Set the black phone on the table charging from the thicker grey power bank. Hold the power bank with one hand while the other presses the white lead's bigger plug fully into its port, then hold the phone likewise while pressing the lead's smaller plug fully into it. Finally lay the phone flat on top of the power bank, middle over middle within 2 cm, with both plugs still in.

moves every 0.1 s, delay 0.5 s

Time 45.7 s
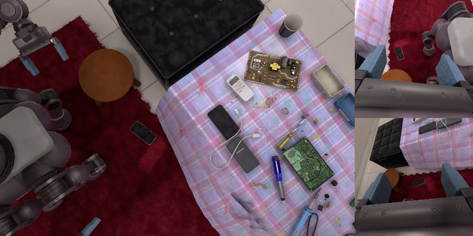C583 R459688192555543571568526431094e376616120 L402699314541553426411504454094e305666313

hold
R499503500 L499503500
R499509499499500501500e500504503 L498511499499500501500e499508500
R498518498e501509505 L497520498e498516500
R499525499499500501500e500514509 L498527498499500501500e498521500
R499528500e499519512 L500528499500500501500e500521501
R498527499500500501500e499518513 L499527499e500520501
R500523499e499516512 L499523500e499520501
R501519500500500500500e499514511 L500520500e499520501
R500520500e499514511 L500520500e499520502
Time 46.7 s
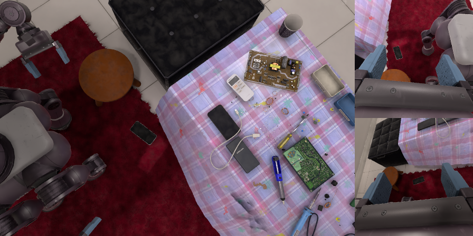C583 R458694192555545571568526431094e376618122 L401706314540553425411502454094e304669313

R500521500e499516513 L500521500e499520502
R501521501e500517513 L501520501e500520502
R502519502501500499500e500516513 L503517502500500499500e501520502
R503513502501500498500e500514512 L504512503501500498500e500519503
R503506502501500498500e499509508 L504505503501500498500e500513503
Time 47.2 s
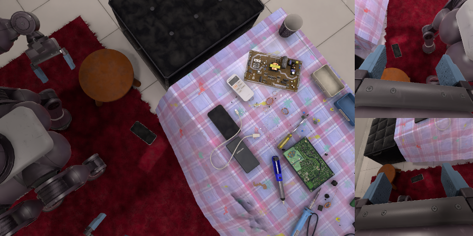C583 R458708191554546570568526431094e376628129 L400720313539553425411502454094e304682314

Re499504504 L503499502
R501499501501500499500
hold
hold
R509503503499504502496 L509499503501498501496
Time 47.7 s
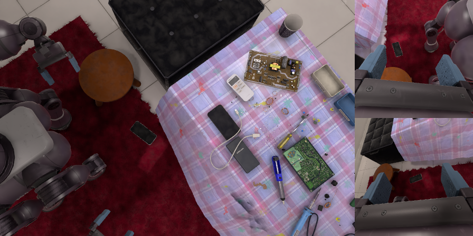C583 R459716192555544571568525431094e376635135 L401727314540553426411503454094e304692315

R520504507499508503500 L520495508501496502500
R531505513498512504500 L533491514502493502500
R537506515497514504500 L540489517503492503500
R543507517497516505500 L546486519503491504500
R546508518497518506500 L549485520503490504500
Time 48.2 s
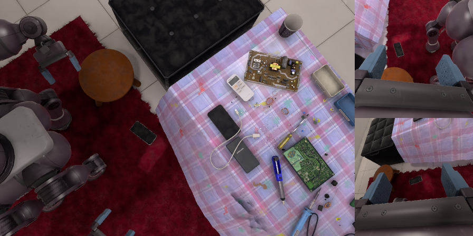C583 R459716192556543571568525431094e375636135 L402726315541553426411504454094e304692316

R548507519497519506500 L551485520504490504500
R547507519497518506500e541530510 L551485521504490504500
R547507518496518506500e541532515 L550485521503490504500
R546507518496518506500e541533519 L549485521503490504500
R546508518497519505500e541534524 L548486520504490504500
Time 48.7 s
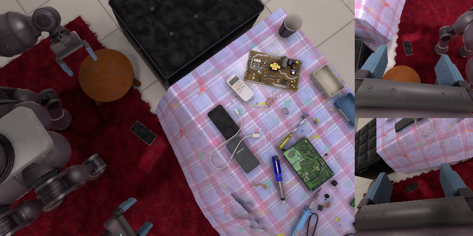C583 R480719201569551551544527414090e390647136 L424720324548559436419502441090e323697321

R547507518497519505500e541534529 L545486519504491503500
R546506518497518506500e541533534 L537488515503492503500
R546507518496518506500 L528492512502494502500
R546508518496518506500 L518495508501496502500
R546507519497518506500 L510497505501498501500
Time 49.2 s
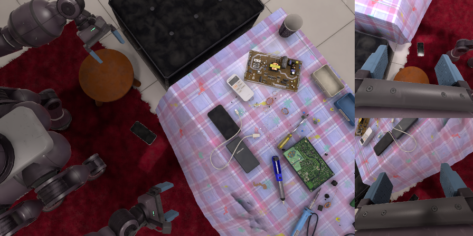C583 R505723211576560524511525404090e411664144 L450712335554567449431500428090e347698329

R545506519497519506500 L504499502
R544506519497519505500e541520554 L501500500
R545506519497518505500e541514557
R545507518497518506500e544507558 L500500500
R545506519497518506500
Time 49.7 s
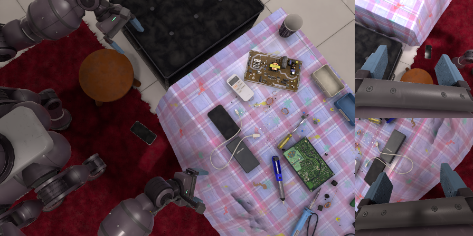C583 R530727220573569495476518405090e434680165 L464708341556571456438500421090e360695332

R543507519496518505500
R542505518496517505500
R539505516497516505500
R532505513498513504500
R525504511499510502500
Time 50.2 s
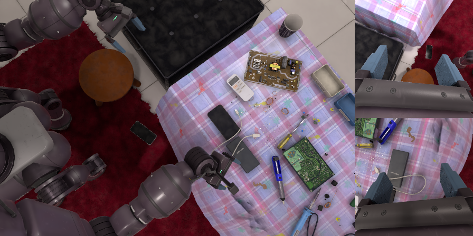C583 R553730230559575469444509417090e456685194 L464708341556571457438500421090e360695332

R516502507499507501500
R510501505499504501500
hold
hold
R500500499500500500500
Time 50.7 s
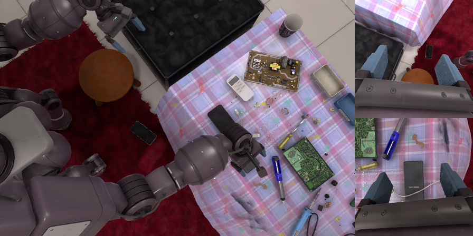C583 R571733238543577453425501433090e475677218 L464708341556571456438500421090e360695332

hold
R500501500 L500501500
R498509498500500501500e499509500 L499508499499499501500e500507496
R497519498499500501500e498522497 L498518498e499516496
R497524498e498531493 L498522499e499523499
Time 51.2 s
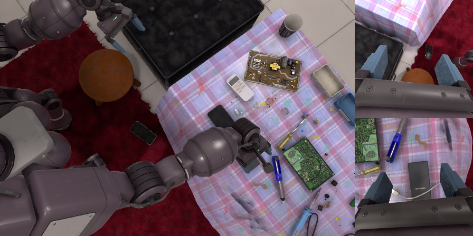C583 R574733240540577450422499438090e481671227 L464708341556571456438500421090e360695332

R502513501e500527492 L501512502e502520502
R505495503501500498500e502512495 L503497502501500498500e504509503
R504491503 L503494501e503501502
hold
hold
hold
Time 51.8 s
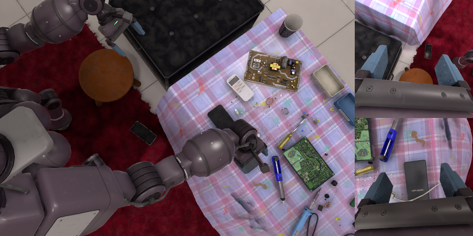C583 R573740239539577449422497438090e481679226 L463715341555571456439498421090e359701331

hold
Le496499512
L500500501e491497525
Le489495533
Le490493534
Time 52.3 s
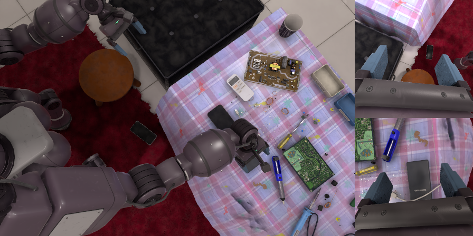C583 R574739240540576449422499438090e481682225 L464714341556570457439500421090e361703332

L499501500e491491533
L499501501500500500500e492490533
R500500500 Le494488533
Le495487532
hold
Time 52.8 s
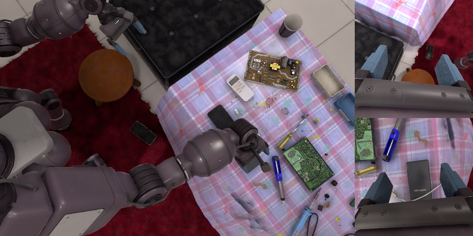C583 R574739240540576449422499438090e481682225 L464714341556570457439500421090e357701344

Le499496510
hold
hold
hold
R500502499 L500501500
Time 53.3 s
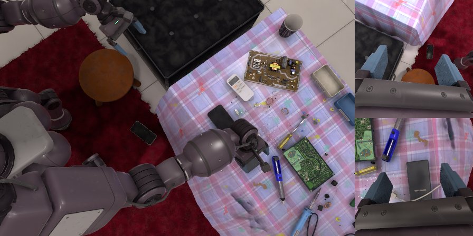C583 R574739240540576449422499438090e481682225 L464714341556571457439500421090e354697357

R498512498500500501500e502507495 L498511499499500501500e499508499
R496523497e504519488 L497522498499500502500e499520499
R495531497499500502500e505527485 L498529498e499528500
R499527500e508526486 L500525500e500528501
R503517502501500499500e510521488 L501518501e501525502
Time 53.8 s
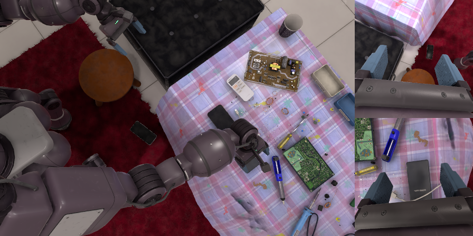C583 R574739240540576449422499438090e481682225 L464714341556570457439500421090e353696360

R504511502e509518487 L502512502501500499500e503522504
R505503503501500499500e509510488 L504504503501500498500e503515504
R504496503501500499500e507501493 L503498502
R502495502e503497498
Re500498500
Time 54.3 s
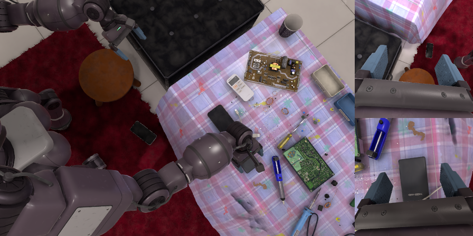C583 R573751239539577449422497438090e484693219 L463726341555571456439498421090e353708360

hold
hold
R498508500500501500500
R496518501500503500500
R496523501 L500500500
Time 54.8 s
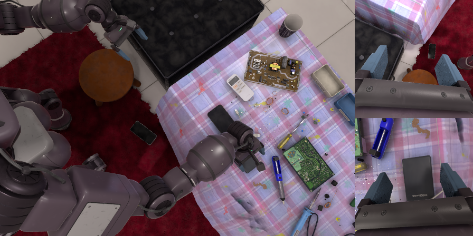C583 R575751240540577450422500438090e487695215 L464727342556570457439501421090e354712361

R498520501500501499500
R499514500
R499509501
R500505500
R500502500500500500466
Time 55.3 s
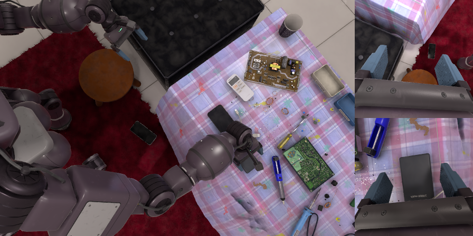C583 R573756240539577449421500439090e487695217 L464727341556570457439500421090e354712361

hold
hold
hold
hold
hold
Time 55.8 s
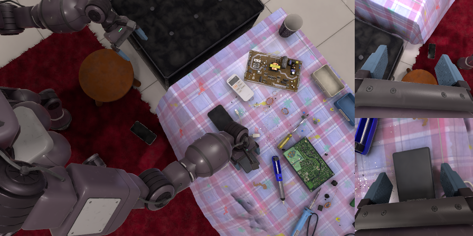C583 R573762240539576448420500440090e487696221 L464727341556570457439500421090e354711361

hold
R502499498499500498500
R503496496496499496500
R506492493493498494500
R507490491491497493500 L500500500
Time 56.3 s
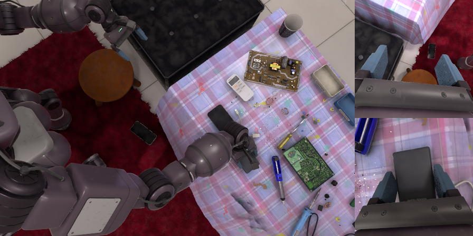C583 R573762240539576448420500440068e486696221 L464727341556570457439500421090e354711361

R510490487490496492500
R512490484491496492500
R516491481492496493500
R518493479493495494500
R518494479495495495500
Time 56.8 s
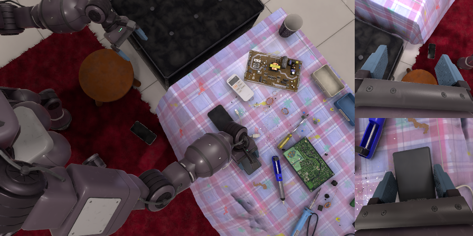C583 R575760238544570444421500438068e487696220 L464727341556570456439500421090e354712361

R516495480496496496500
R512497486497497498500
R507498492498498499500
R503499496
hold
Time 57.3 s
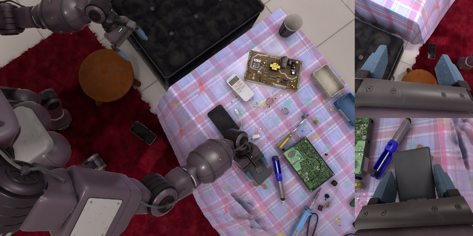C583 R583755228557555439427500432068e489693216 L464727341556570457439500421090e354712361

hold
hold
R499496500503500502500
R499492501505500505500
R497488504508500508500
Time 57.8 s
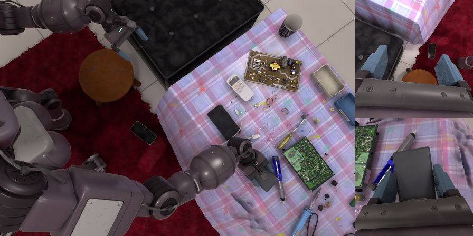C583 R587755223560551439429500429068e490692215 L464727341556570457439500421090e354712361

R493488509510499509500
R482491520508499507500
R472495534505500505500
R465500542503500503500
R465501542502500502500 L500500500
R464502541501499502500
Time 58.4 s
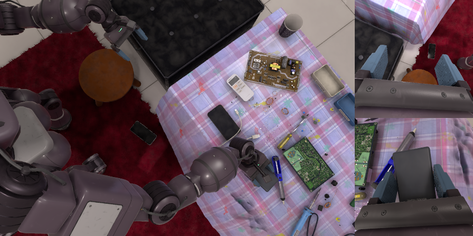C583 R586751225556561444429500429068e490691209 L464727342556570456439500421090e354711361

R465501542501499502500
R464501542
R465501543502500501500e486514520
R465501542
R465501541502500502500
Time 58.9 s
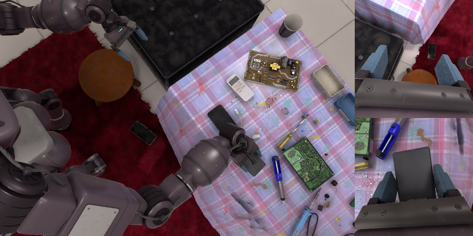C583 R572750240552569450430501429068e485696209 L464727341556570456438500421090e354712361

R465501542
R464501542501499502500
R464501542501499502500
R465501541502500502500
R465501541
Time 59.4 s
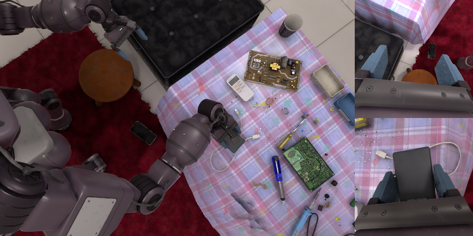C583 R552751264551571452431501428068e477703219 L464727342556570457439500421090e354711361

R465501541501500501500
R466502541502499502500
R469504537
R477511527
R485518517501500501500
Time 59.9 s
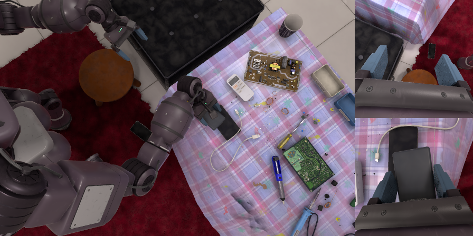C583 R535751284549574454431500427068e471707230 L464727342556570457439500421090e354711361

R494520508
R498517503
R500512500
R500507499500500500520
R500503500
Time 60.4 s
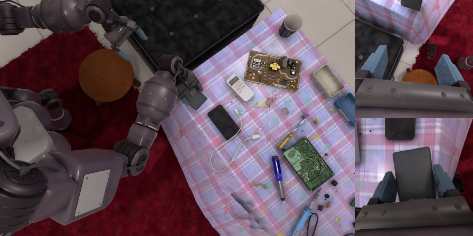C583 R519754303548576456432500427068e465709244 L464727341556570457439500421090e354711361

R500501500
hold
hold
hold
R500498500
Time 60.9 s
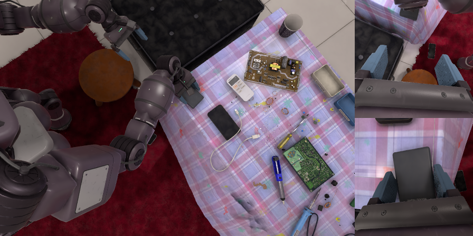C583 R517762305547577456432500427068e463709247 L464727342556570457439500421090e354711361

R500489499
R502480498500499500460
R510478494500494499460
R519482489500488499460
R528490483500484499500
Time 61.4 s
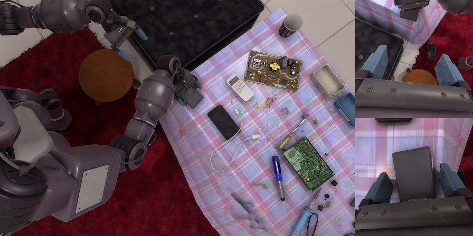C583 R517762305547577456432500427088e463709247 L464727341556570456439500421090e354711361

R532496482500482499460 L502500499
R533499481499481499471 L508504494
R533499481500481498500 L517508488500501500500
R532500481500481498500 L526512482
R532500481500481499500 L533514478500502500500
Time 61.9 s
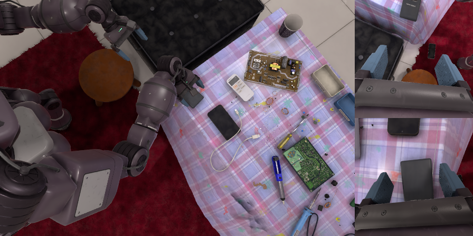C583 R521754303551576461438501421079e466709241 L464727341556570456439500421090e354711361

R532499481500481499500 L537517474
R532499481500481498500 L540518472500502500500e540498485
R532499482500481498500 L541519471500502501500
R532500481500481499500 L541519472501502500500
R531499480501481499500 L541519471501502500500
